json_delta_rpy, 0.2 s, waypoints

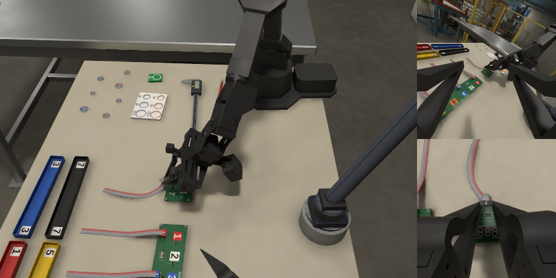R 331 -105 36, 58 -4 -81, -7 -100 0, 16. L 276 192 204, 40 -91 -12, -83 -41 38, 66. Camera 242 434 731, 0 -69 -72, -100 1 -1

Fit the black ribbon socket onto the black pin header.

{"right": {"position": {"x": -5.5, "y": 0.2, "z": 0.0}, "rotation": {"roll": 0.9, "pitch": 2.4, "yaw": -0.4}, "grip": 0.09}, "left": {"position": {"x": 0.0, "y": 0.2, "z": -0.3}, "rotation": {"roll": -0.1, "pitch": 0.0, "yaw": 0.0}}}
